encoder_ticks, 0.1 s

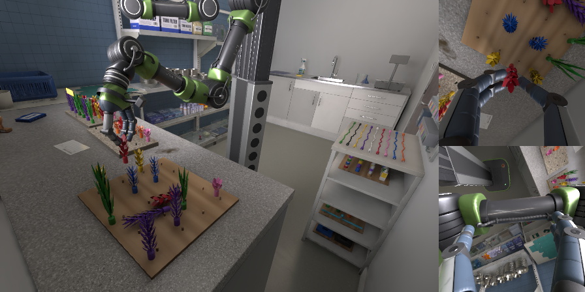R joints 0 79 129 0 111 0, 258 -221 1550, 0 0 -100, 100 0 0, 126, tips 0 -75 146, 12 74 147, -12 74 147. L joints 17 19 102 -22 -86 -151, 577 415 1061, 0 0 -100, 62 79 0, 17, tips 0 18 145, 12 -16 146, -12 -17 146. Torso joints 745. Base. Camera 558 1020 1324, -40 -80 -45, -91 41 6
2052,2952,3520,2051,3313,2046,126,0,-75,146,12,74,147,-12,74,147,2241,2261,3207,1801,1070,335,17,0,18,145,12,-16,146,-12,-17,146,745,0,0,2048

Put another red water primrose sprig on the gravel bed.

2052,2952,3520,2051,3314,2046,126,0,-75,146,12,74,147,-12,74,147,2164,2249,3293,1767,970,362,2,0,14,143,12,-13,145,-12,-14,145,745,0,0,2048
